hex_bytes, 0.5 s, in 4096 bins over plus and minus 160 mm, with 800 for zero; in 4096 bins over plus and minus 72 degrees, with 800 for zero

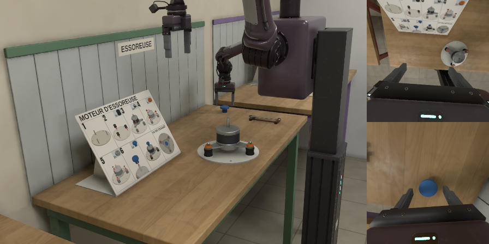R 216 569 2084, 0 100 0, -97 0 25, 78. L -23 167 1299, 0 100 0, 52 0 85, 110. Base. Camera 619, -1 31 95, 100 3 0

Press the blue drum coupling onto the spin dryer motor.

8097FF8DF8008008004AB800800800800800800000800800800
